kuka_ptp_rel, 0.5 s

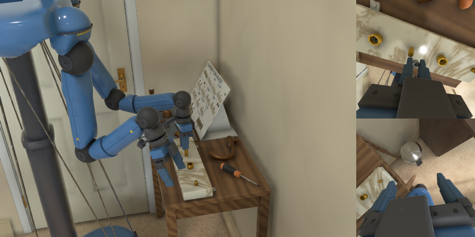R joints 40 -10 140 0 -108 0, 330 -426 220, 29 -24 -93, -64 -77 0, 94. L joints -38 24 79 0 -103 38, 471 -88 108, 0 0 -100, 0 -100 0, 16. Torso joints 771. Base. Camera 52 -1477 1009, 24 85 -47, 95 -30 -6

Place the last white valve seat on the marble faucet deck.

R: PTP_REL {A1 -0.24, A2 -0.10, A3 0.19, A4 -0.14, A5 -0.05, A6 0.15}
L: PTP_REL {A1 -6.15, A2 8.25, A3 -17.24, A4 0.05, A5 9.05, A6 6.13}
L: GRIP(11.1)
